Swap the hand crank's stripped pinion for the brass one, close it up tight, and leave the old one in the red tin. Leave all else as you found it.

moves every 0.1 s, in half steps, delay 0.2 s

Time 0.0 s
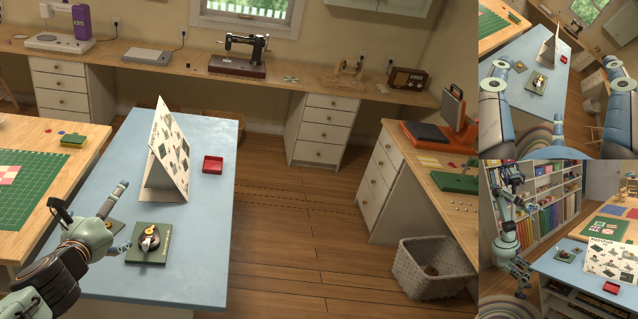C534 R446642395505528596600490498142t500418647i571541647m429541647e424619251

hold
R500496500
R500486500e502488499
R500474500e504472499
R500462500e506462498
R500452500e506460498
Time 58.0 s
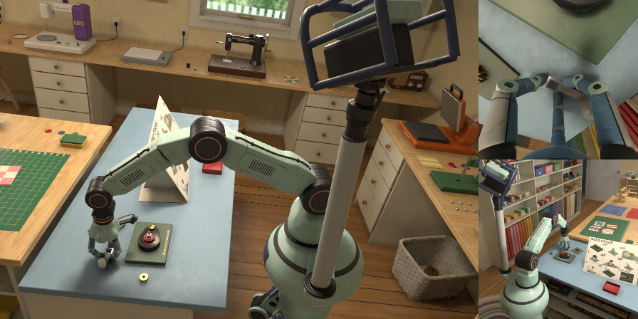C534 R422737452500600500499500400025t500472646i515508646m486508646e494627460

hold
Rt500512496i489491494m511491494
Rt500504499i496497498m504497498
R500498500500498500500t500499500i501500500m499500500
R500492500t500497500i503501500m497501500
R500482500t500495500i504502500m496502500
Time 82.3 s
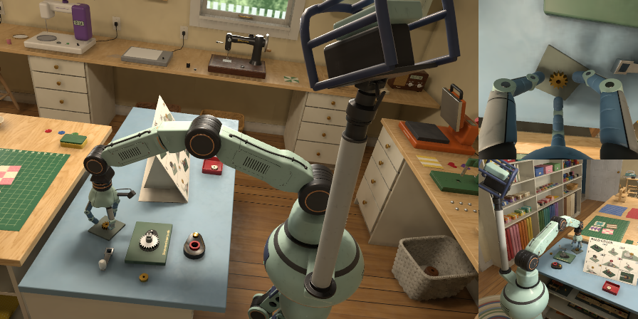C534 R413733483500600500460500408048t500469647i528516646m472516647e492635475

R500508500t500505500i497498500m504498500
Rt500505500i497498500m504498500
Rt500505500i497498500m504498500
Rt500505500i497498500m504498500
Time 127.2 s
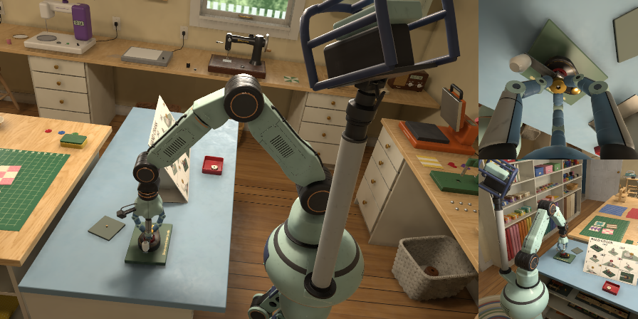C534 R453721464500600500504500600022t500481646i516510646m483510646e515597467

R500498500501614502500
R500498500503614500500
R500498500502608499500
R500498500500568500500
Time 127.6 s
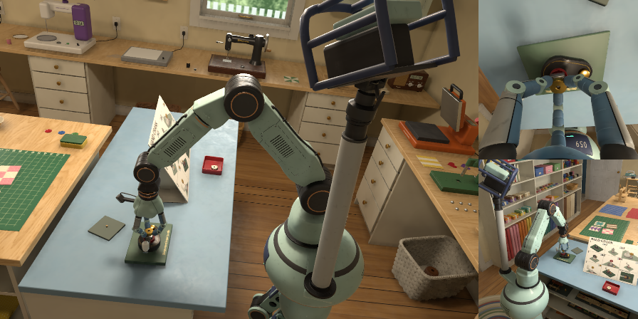C534 R453721464499600500577501564022t500481646i516510646m483510646e515597467

R500498500500524500500
hold
hold
hold
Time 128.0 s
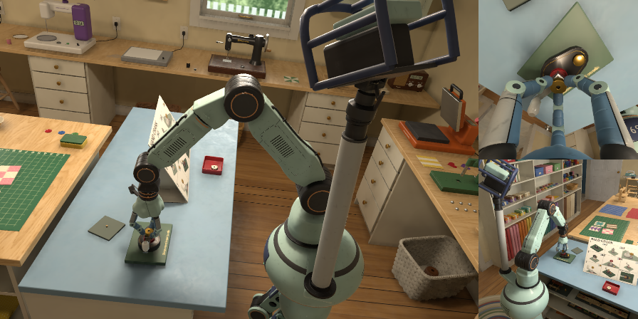C534 R453721464500600500596500528022t500481646i516510646m483510646e515597467

hold
Rm516491491
R500496500
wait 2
R500496500500496500500t500509496i487494494m512492494
R500496500500490500500t500503499i496498498m504497498
R500496500500472500500t500499500i501501500m499501500
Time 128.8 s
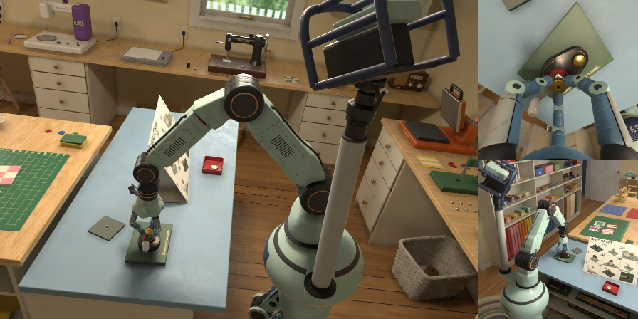C534 R453721464500600500596500529022t500481646i516510646m483510647e515597467

R500498500500450500500t500497500i503502500m498502500
R500498500498420501500t500497500m498502500
R500500500498398501500
R501500502500386500500i502501500
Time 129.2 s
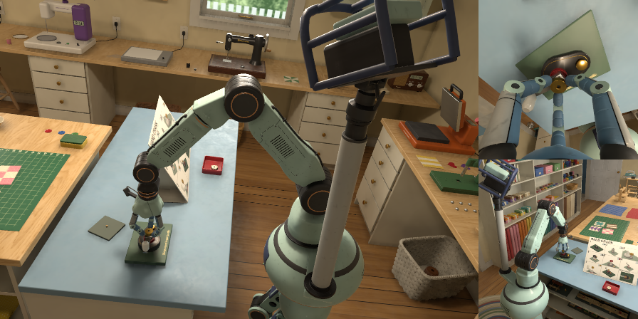C534 R453720464499600500579501562028t500478646i519512647m480512647e515597467

R502500499500384500500t500499500m499500500
R502500499500386500500t500498500
R500500500499384498500i501500500
R498500501499386498500
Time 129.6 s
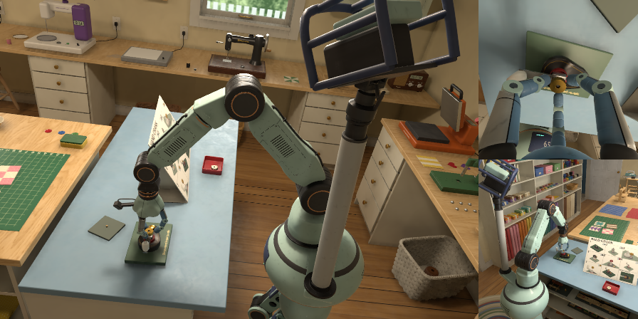C534 R453720464499600500505500600032t500477646i520512647m479512647e515597467

R500500500498386501500
R500500500498384501500
R500500500500384500500
R500500500499386498500
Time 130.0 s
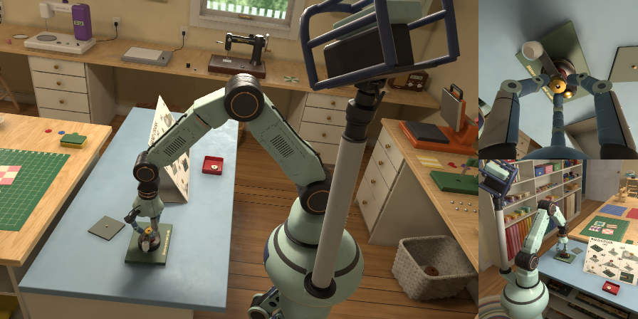C534 R453720464500600499428500569033t500476646i521512647m479512647e515597467

R500500500499386498500
R500500500500386500500
R499500498498386501500
R499500498498384501500
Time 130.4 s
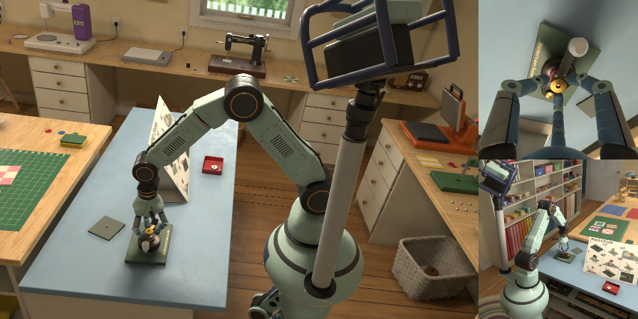C534 R453720464501600500400501491033t500476646i521512647m479512647e515597467

R498500501500386500500
R500500500500386500500
R500500500500386500500
R500500500500386500500
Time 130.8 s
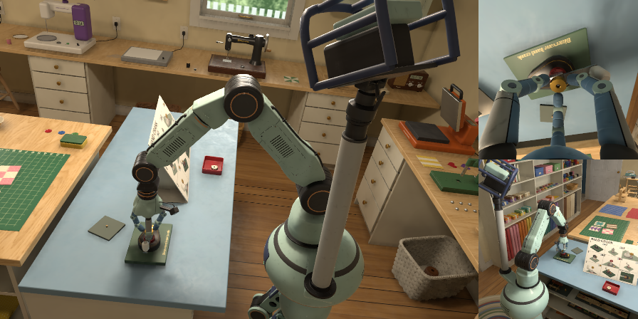C534 R453720464501600500443500418033t500476646i521512647m479512647e515597467

R500500500500386500500
R500500500500384500500
R500500500500384500500
R500500500500386500500
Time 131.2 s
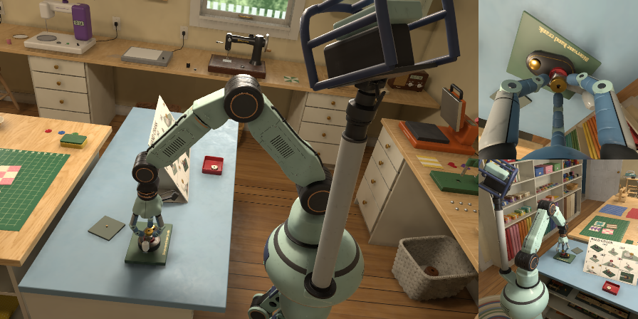C534 R453720464500600501524501403033t500476646i521512647m479512647e515597467

R500500500500386500500
R500500500500386500500
R500500500497392500500
R501500502499432498500
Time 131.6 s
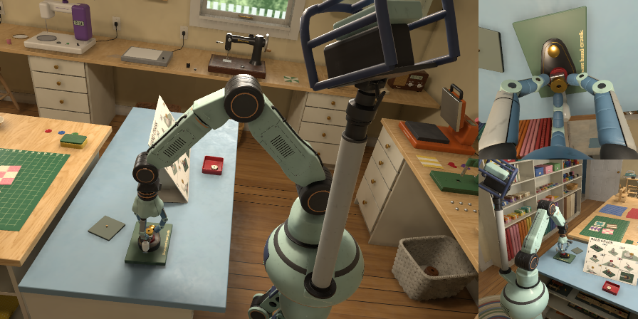C534 R453720464500600501589501455033t500476646i521512647m479512647e515597466

R501500502
hold
hold
hold
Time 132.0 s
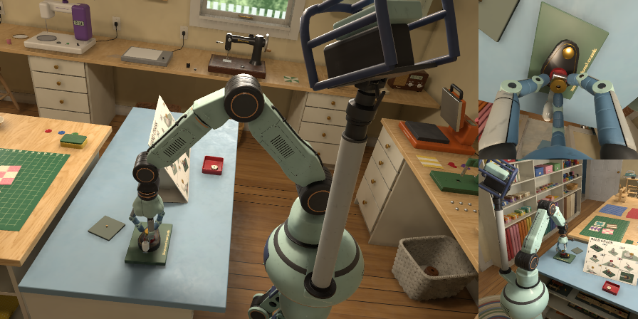C534 R453720464500600501599500483033t500476646i521512647m479512647e515597467

hold
R500502500
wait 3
Rt500504500i496497500m505497500
hold
R500500500498504501500t500504500i496497500m505497499
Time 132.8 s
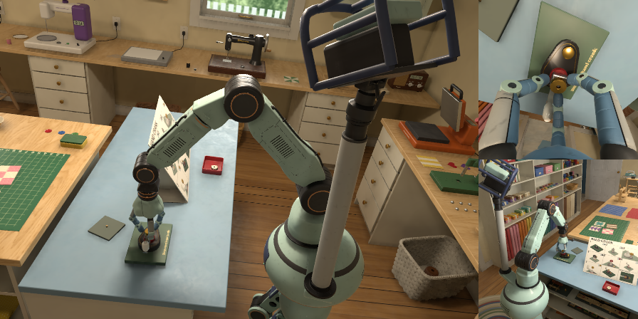C534 R453720464500600501598500483033t500476646i521512647m479512647e515597467

R500500500498506501500t500504500i495497500m501499499
R500500500500508500500t500501500i498499499m503499499
R500500500502514499500t500505498i492496496m509495496
R499502498500530500500t500508496i488494493m514492493
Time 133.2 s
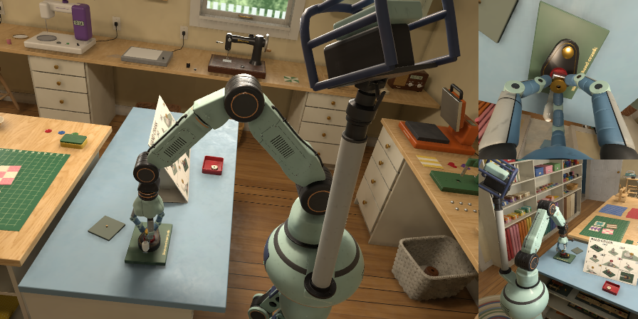C534 R453720464499600500598501480025t500480647i518510648m482511647e515597467

R499500498500550500500i487494494m514491493
R498500501500578500500m511491494
R498500501500602500500
R500498500503612500500t500508497i486495494m511491494
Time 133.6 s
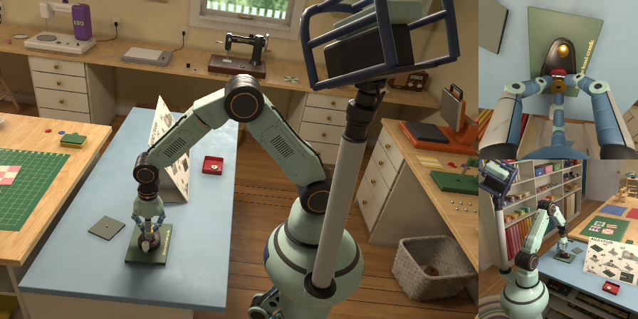C534 R453721464500600501588500452023t500481646i518509646m484510646e515597467

R500498500502614499500t500509496i484494493m513490493
R498500501500614500500t500511495i483493492m515489492
R498500501500614500500i482493491m516489491
R500498500500614500500m515489491
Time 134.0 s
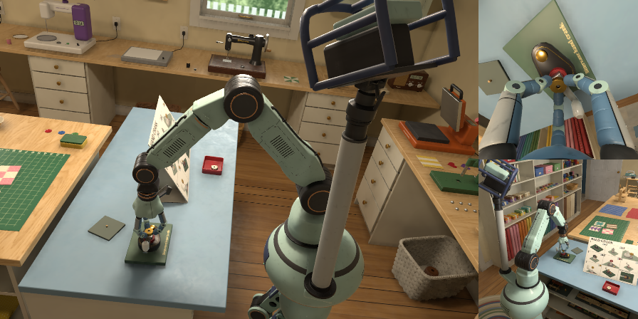C534 R453721464501600501524500403022t500481646i517509646m484510646e515598467

R500498500502616499500
R500498500502614499500
R500498500501614502500
R500498500501614502500
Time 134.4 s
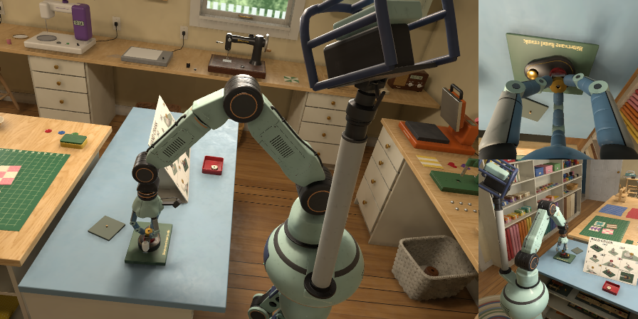C534 R453721464501600500443501418022t500481646i517508646m484510646e515598467

R500498500500614500500
R500500500500614500500
R500498500500614500500
R500498500500616500500
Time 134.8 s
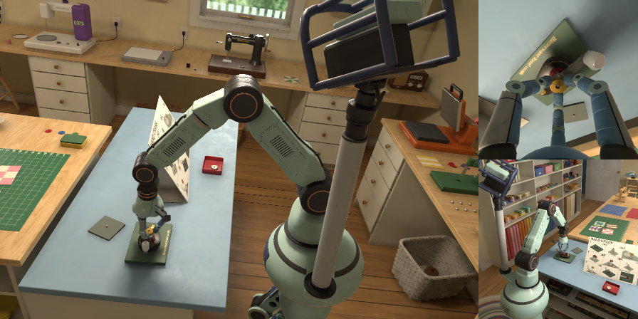C534 R453721464501600500401501488022t500481646i517508646m484509646e515597467

R500498500500614500500
R500498500500612500500
R500498500500612500500t500512494i483494491
R500498500500616500500
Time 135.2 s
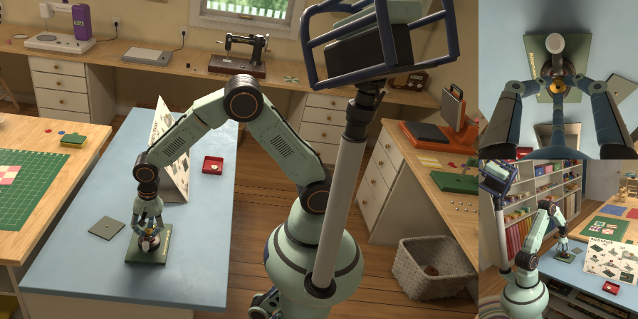C534 R453721464500600499426501567022t500481646i517508646m484509646e515597467

R499498498502616499500
R499498498502614499500
R500498500500614500500
R500498500501614502500
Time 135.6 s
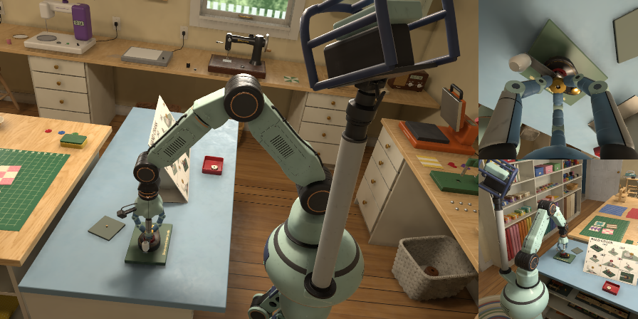C534 R453721464500600499502501600022t500481646i516509646m483509647e515597467

R500498500501616502500
R500498500500614500500
R500498500500606500500
R499498498502568499500
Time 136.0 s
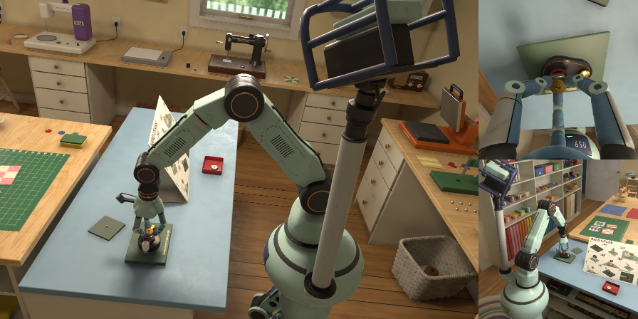C534 R453721464499600500576501565022t500481646i516509646m483509647e515597467

R499498498500524500500
R500498500500504500500
hold
hold
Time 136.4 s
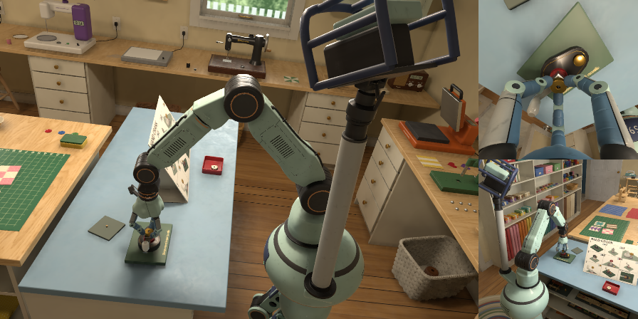C534 R453721464499600500596501529022t500481645i516509646m483510647e515597467

hold
hold
R500496500
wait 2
R500496500500496500500t500508497i487494494m512491494
R500496500500490500500t500503499i496498498m504497498
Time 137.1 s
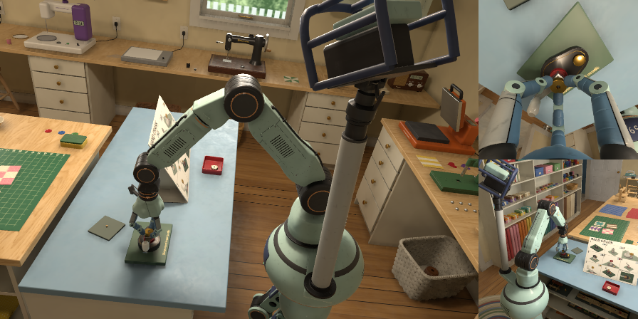C534 R453721464500600500596500529022t500481645i516509646m483510647e515597467

R500496500500472500500t500499500i501501500m499501500
R500496500500450500500t500497500i503502500m498502500
R500498500498420501500
R500500500498398501500
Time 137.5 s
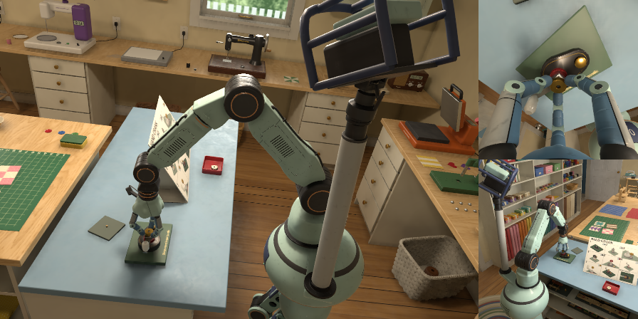C534 R453720464499600500587500549027t500479646i518511647m481510647e515597467

R500500500500388500500t500500499m499501500
R500500500500386500500t500500499i501500500m498501500
R500500500500384500500t500499500i501500500
R500500500499384498500
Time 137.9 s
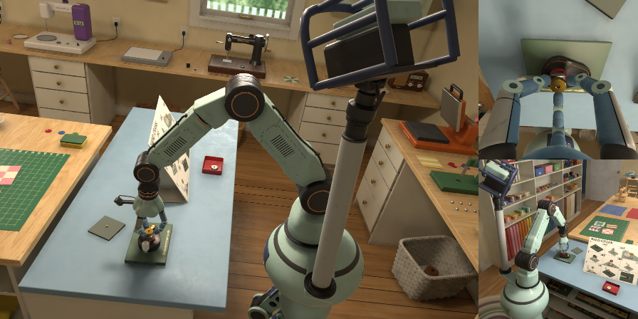C534 R453720464499600500525500597029t500478645i520512646m480512647e515597467

R500500500499386498500t500498501i501501500
R500502500498384501500
R500500500498386501500
R500500500500392500500
